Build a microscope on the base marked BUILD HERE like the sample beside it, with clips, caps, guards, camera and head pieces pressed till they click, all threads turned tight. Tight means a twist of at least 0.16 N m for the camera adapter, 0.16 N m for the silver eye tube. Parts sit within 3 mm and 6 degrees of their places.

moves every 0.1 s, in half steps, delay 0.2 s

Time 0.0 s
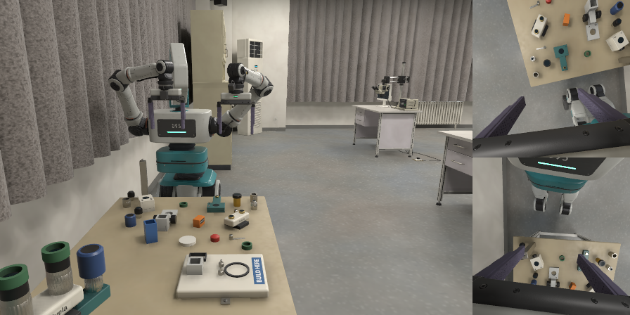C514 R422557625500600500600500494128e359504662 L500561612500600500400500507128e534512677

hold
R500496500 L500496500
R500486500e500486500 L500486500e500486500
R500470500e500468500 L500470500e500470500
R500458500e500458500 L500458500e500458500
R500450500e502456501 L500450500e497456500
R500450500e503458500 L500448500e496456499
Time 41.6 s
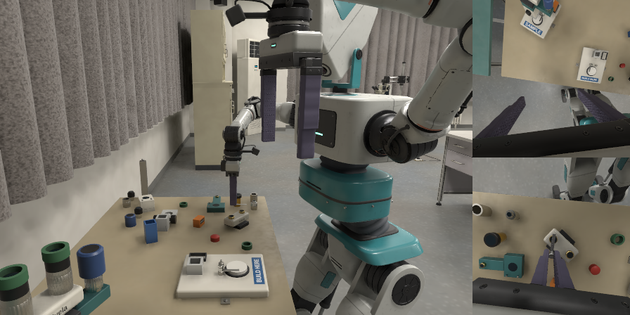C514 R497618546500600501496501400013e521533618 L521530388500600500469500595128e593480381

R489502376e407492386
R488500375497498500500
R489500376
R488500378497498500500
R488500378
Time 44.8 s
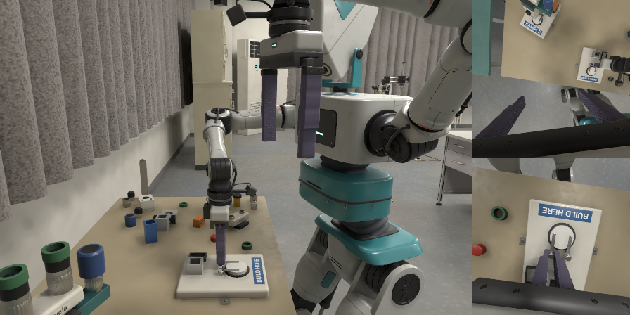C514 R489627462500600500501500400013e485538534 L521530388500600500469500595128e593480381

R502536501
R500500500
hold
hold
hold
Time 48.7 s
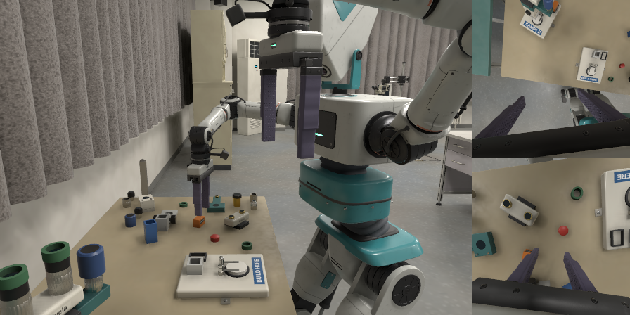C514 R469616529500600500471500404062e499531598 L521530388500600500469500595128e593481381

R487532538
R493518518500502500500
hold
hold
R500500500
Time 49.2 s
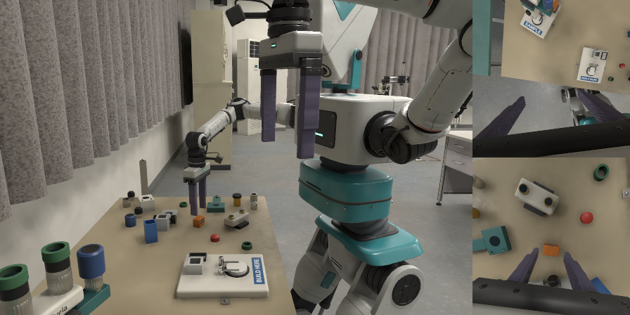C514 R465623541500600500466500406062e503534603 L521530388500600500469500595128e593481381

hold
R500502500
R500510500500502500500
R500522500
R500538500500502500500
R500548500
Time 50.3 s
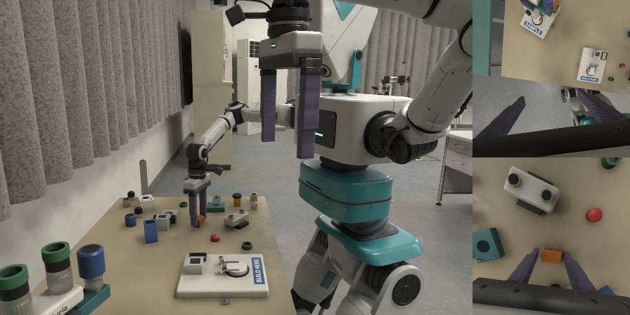C514 R465633541500600500464500407062e501537600 L521530388500600500469500595128e593481381

hold
R500498500500500500460
R500498500500500500460
R500500500500500500460
hold
R500500500500500500460
R500500500500500500490
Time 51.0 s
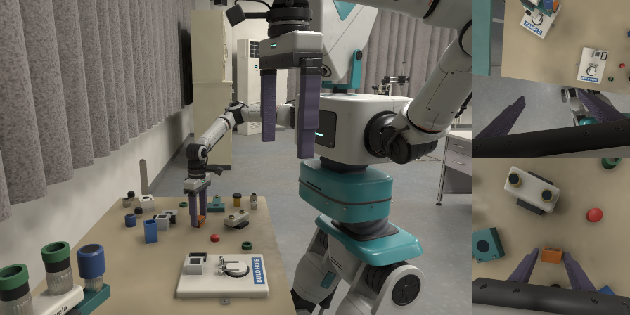C514 R465633541500600500464500407045e501537601 L521530388500600500469500595128e593481381

R500500500500500500490
R500500500500500500490
R501494496500502500500
R500484490500506500500
R503468471500514500500
R507450444500526500500e476480473
R510452418500540500500e465480451
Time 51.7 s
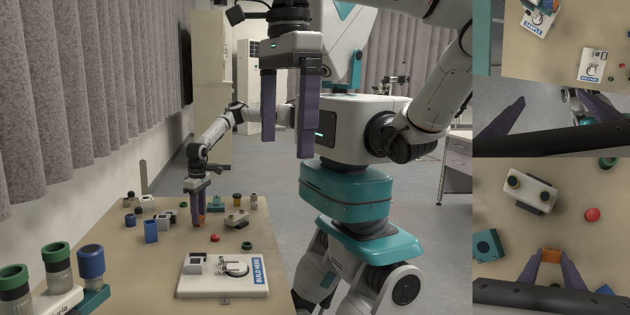C514 R465632540500600500462500408043e500537600 L521530388500600500469500595128e593481381

R510470395500550500500e454490430
R512488386500556500500e451498411
R513496382500560500500e456498405
R513500382498560499500
R511500381497558500500
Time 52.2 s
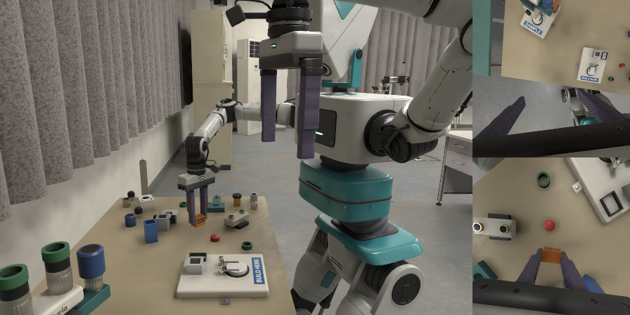C514 R467622514500600501426501433043e488533579 L521530388500600500469500595128e593480381

R512500384499558502500
R513498388499556502500
R509498402499548502500
R507500424499538502500
R505500450497526500500
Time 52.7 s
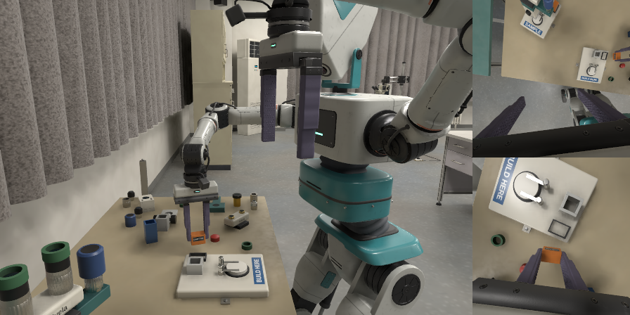C514 R471622485501600501403501477043e483536556 L521530388500600500469500595128e593480381

R501498473497514500500
R502500488
R500500497500502500500
hold
hold
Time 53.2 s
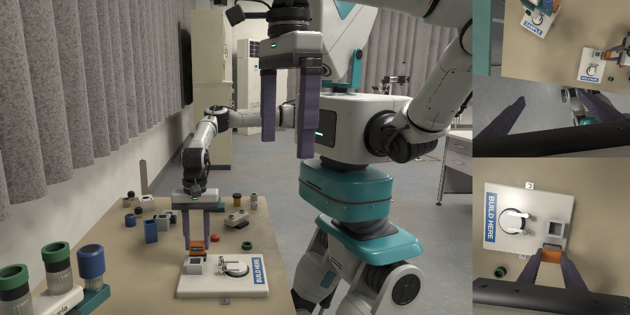C514 R472622472501600500400501499043e483537544 L521530388500600500469500595128e593480381

hold
R500502500
R500504500
R502508501
R500508503
R500508503
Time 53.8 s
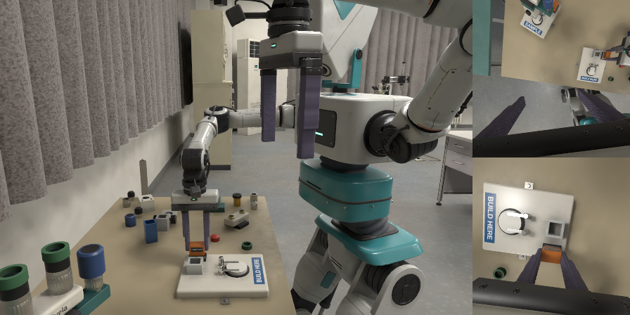C514 R472623472501600500400501499043e483537544 L521530388500600500469500595128e593480381

R500510500
R500512500
R500510500
R500510500
R500510500
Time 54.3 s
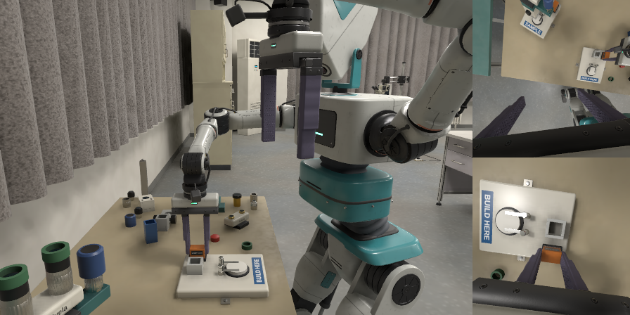C514 R472626472501600500400501499043e483539544 L521530388500600500469500595128e593480381

R500508500
hold
hold
R500500500
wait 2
L500500500
R500500500500500500517
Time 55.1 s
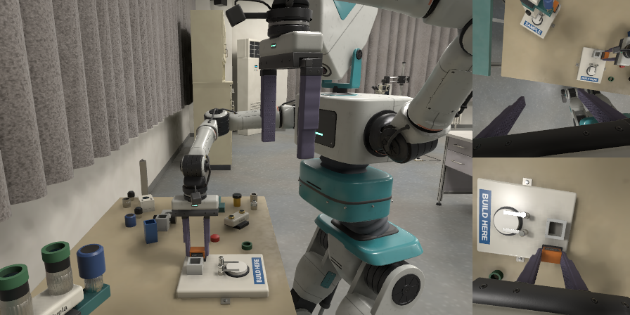C514 R472627472501600500400501499043e483540544 L521530388500600500469500595128e593480381

hold
hold
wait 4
R500494500
R499486502
R492456514499504502500
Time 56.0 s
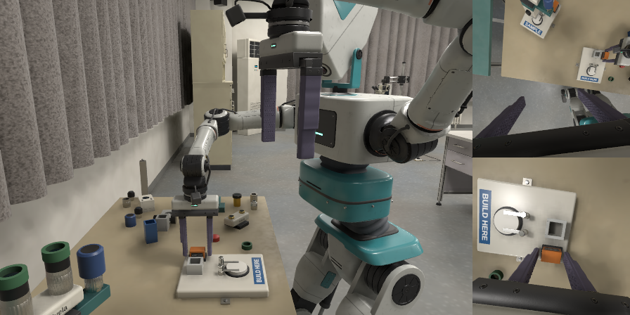C514 R472627472501600500400501499060e483540544 L521530388500600500469500595128e593480381

R483426530496508502500
R471410551493516499500
R462410570493522499500
R456412580492524501500
R455416582492524501500
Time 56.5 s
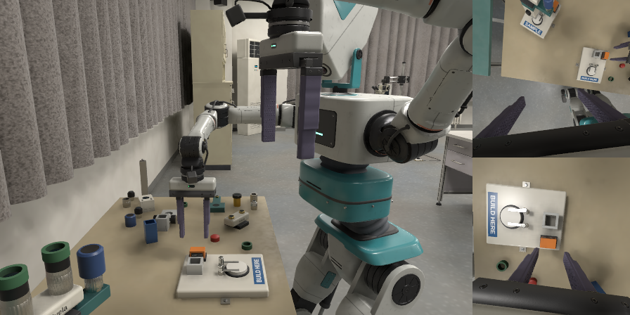C514 R467610481500600496400500508060e483530559 L521530388500600500469500595128e593480381

R454418583492524501500
R452420585492526501500
R447434591490528502500
R442452597489528504500e537490576
R440472603489530504500e541496574
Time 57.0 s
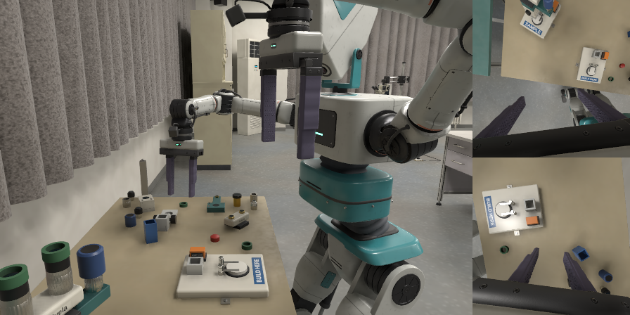C514 R454587504496599487405500532060e490523583 L521530388500600500469500595128e593480381

R438488606489532507500
R436498608491532508500
R436500608491532508500
R438500606491532508500
R436500608491532508500
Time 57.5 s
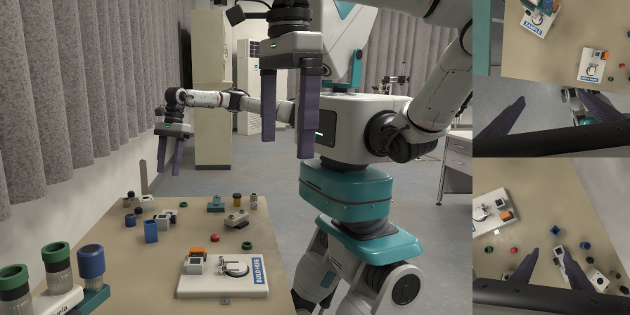C514 R437582533485597479419500558060e502526601 L521530388500600500469500595128e593480381

R436500608492532509500
R438500609492532509500
R436498608493532512500
R435498609493532512500e516500513
R437498611496532512500
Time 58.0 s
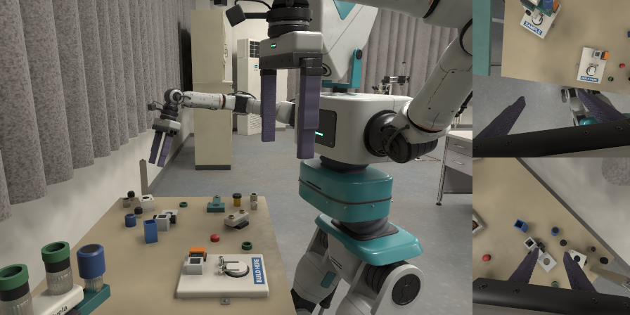C514 R420582563471593477440501580060e508529608 L521530388500600500469500595128e593480381

R437496611496532512500
R436498608496532512500
R439500605497530513500
R450500588498526512500
R462498567500520510500
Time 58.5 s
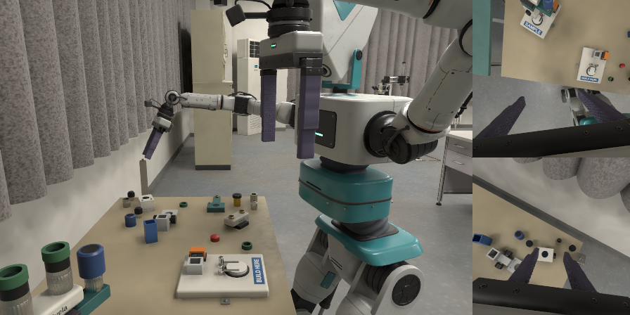C514 R402581594455588483467501594060e507530607 L521530388500600500469500595128e593481381

R475498541501514506500
R485498519
R492500507502502501500
hold
hold
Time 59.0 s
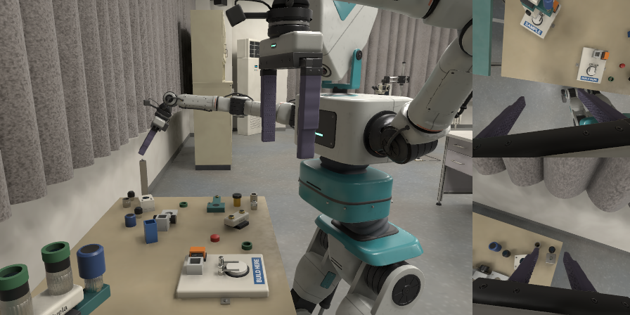C514 R395581607449585489479500598060e504530604 L521530388500600500469500595128e593481381

hold
R500510500500498500486
R500526500
R499552502500498500500
R499574502500496500500
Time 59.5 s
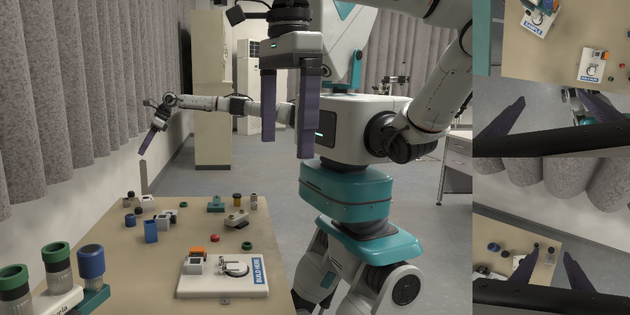C514 R395583608448585489479500598060e504531604 L521530388500600500469500595128e593481381

R500584500
R500584500
R500576500
R500564500
R500542500
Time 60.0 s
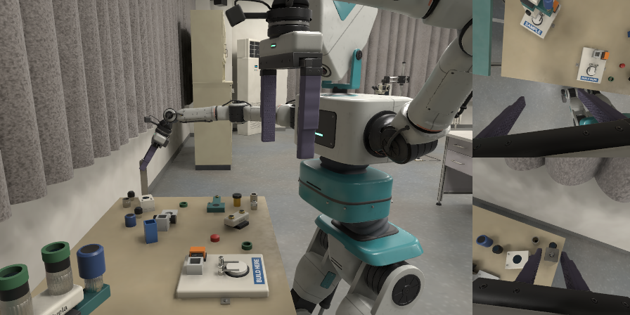C514 R395603608449585488477500597046e503540603 L521530388500600500469500595128e593481381

R500520500
R500506500
hold
hold
R500500500500500500460
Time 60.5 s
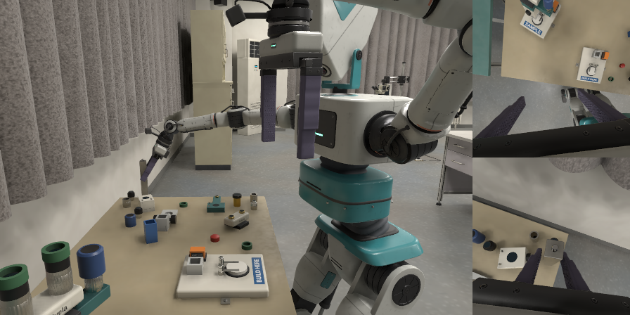C514 R394611608449585488477500597046e502542602 L521530388500600500469500595128e593481381

R500500500500500500460
R500500500500500500460
hold
hold
R500500500500500500472
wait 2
R500498500
R500490500
R504474495
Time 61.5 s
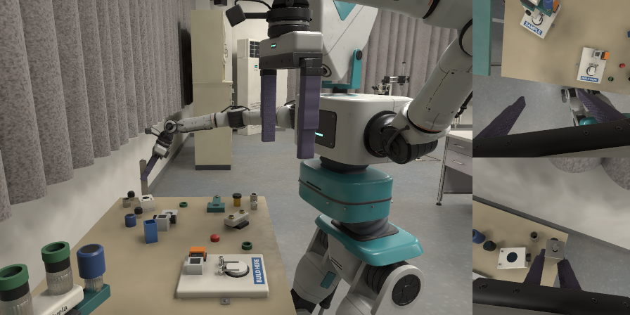C514 R394611608449585488477500597027e502542602 L521530388500600500469500595128e593481381

R510440478
R521412458499502502500e534456540
R535412431499504502500e544458541
R548432408e541472535
R554460392500504500500e533486526
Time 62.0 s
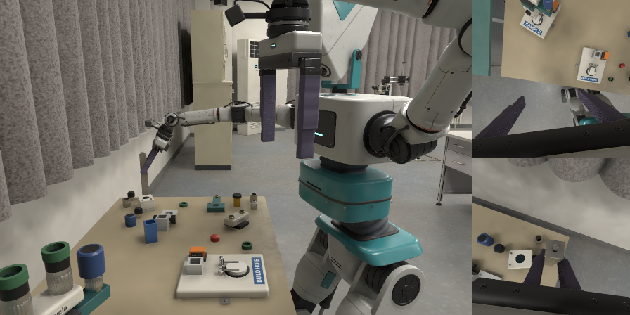C514 R397600603448585489478500598027e506536607 L521530388500600500469500595128e593480381

R557484384498504499500e519494515
R557496381498504499500e506498505
R558498383498504499500e498498499
R558498383498504499500e489494491
R558500383498504499500e480490484
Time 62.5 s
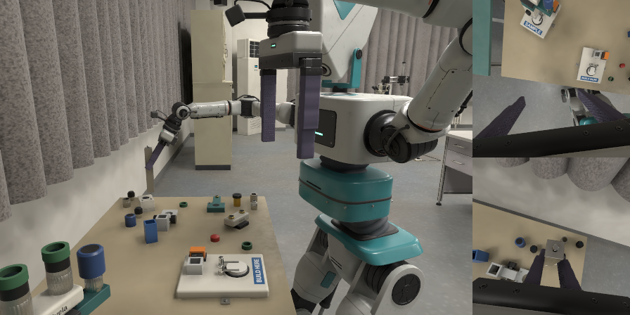C514 R413590571448585492483499599027e514532613 L521530388500600500469500595128e593480381

R558500383498504499500
R559498386498504499500
R559498386500504500500
R559500386500504500500
R557500384498504499500e446486433
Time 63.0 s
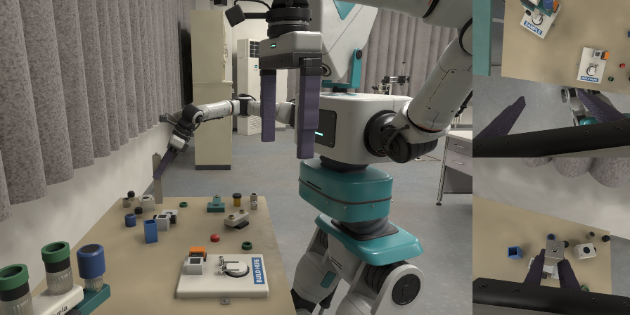C514 R429590539448585494487499599027e504530605 L521530388500600500469500595128e593480381

R557498384498506499500
R559496386
R559498386499504502500
R557500387499504502500
R557500387498504499500e464490382
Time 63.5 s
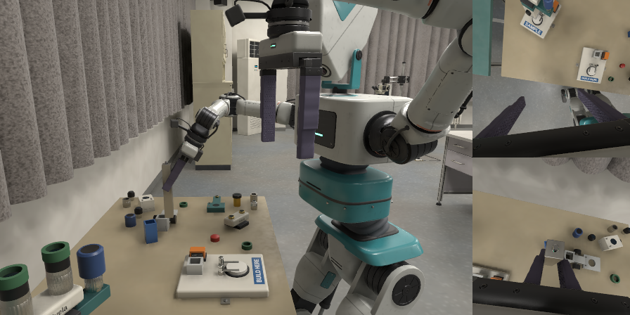C514 R443590511448585496491499600027e492528587 L521530388500600500469500595128e593481381

R559498386498504499500
R559496386499504502500
R557500387500504500500
R554500392498504499500
R546510411
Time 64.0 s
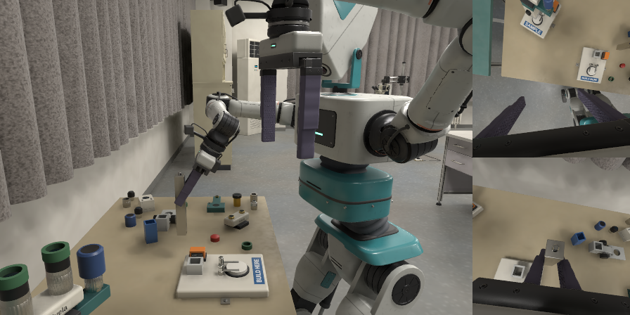C514 R459590479447585498496500600027e483526554 L521530388500600500469500595128e593480381

R537520432499502502500
R521522458
R508516481
R504508495
hold
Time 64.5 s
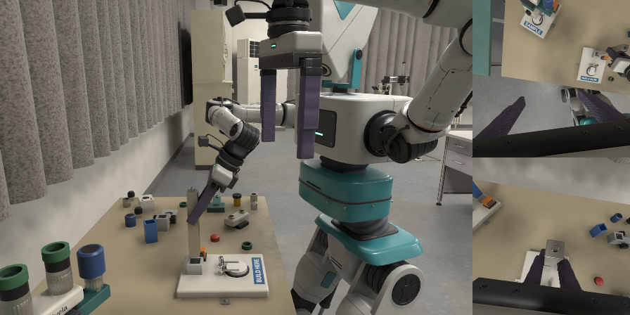C514 R470594457447585500499500600027e486530529 L521530388500600500469500595128e593480381

hold
hold
R500500500
R500502500
R500504500
R500506500
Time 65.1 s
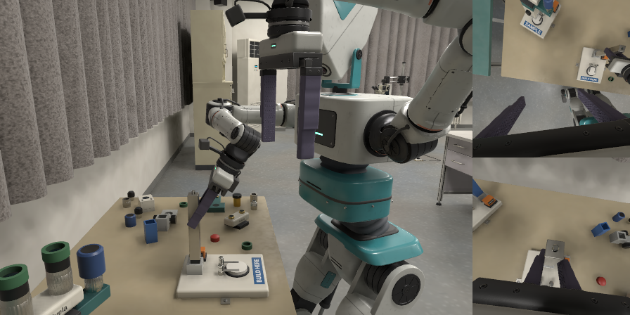C514 R471595456447585499499500600027e486530529 L521530388500600500469500595128e593480381

R500506500
R500508500
R500508500
R500508500e500500500
R500508500e500500500
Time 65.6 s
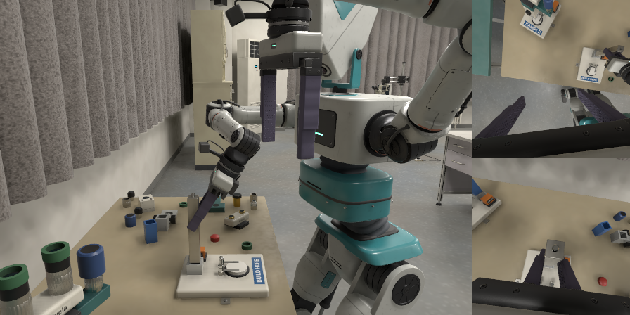C514 R470598456447585499499500600027e486531529 L521530388500600500469500595128e593480381

R502510501e500500500
R502508501
R500504500
hold
hold
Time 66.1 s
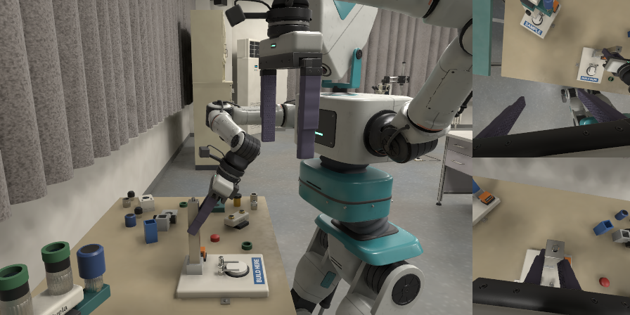C514 R470600457447585499498500600027e486532529 L521530388500600500469500595128e593480381

hold
R500504500
R500512500
R502518501
R502518501
R501514498
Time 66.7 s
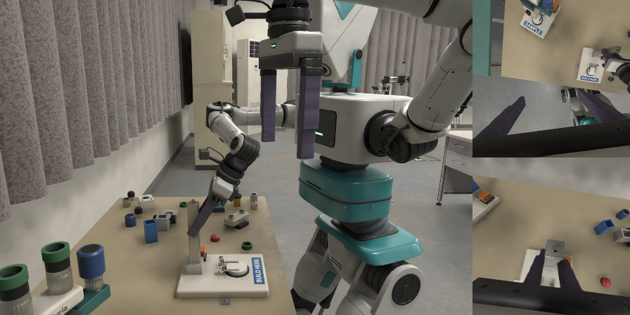C514 R470602456447585499498500600027e486533528 L521530388500600500469500595128e593480381

R501506498
hold
R502500501
hold
hold
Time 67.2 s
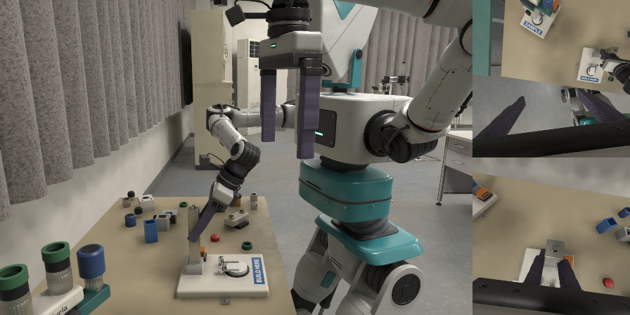C514 R470605456447585499498500600027e486535528 L521530388500600500469500595128e593480381

R500502500501500498528
hold
hold
hold
hold
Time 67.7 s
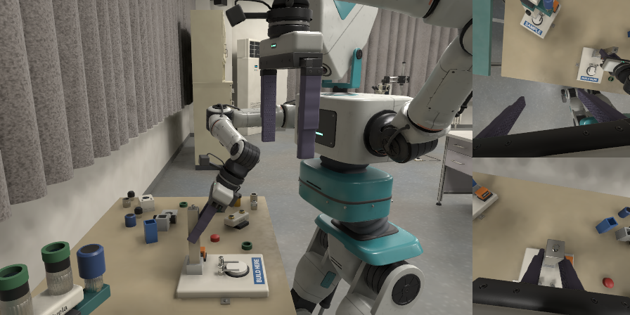C514 R470605456447585500498500600044e486535528 L521530388500600500469500595128e593480381

hold
R500494500
R500484500
R500462500
R500432500
